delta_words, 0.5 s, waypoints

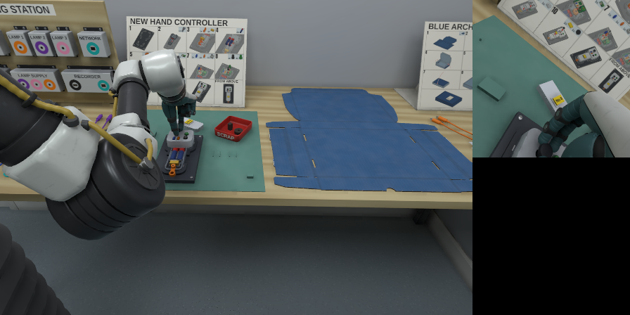R -156 393 653, 0 100 0, 1 0 100, 10, tips 15 33 124, 24 58 125, 6 58 125, -10 43 56, -22 42 51. Base. Camera 458, 1 60 80, 100 -1 0

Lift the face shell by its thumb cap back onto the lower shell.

R down 2 away 1 cw 1 open 1t500498500i500501500m500501500r500499500l501499501 B500500500
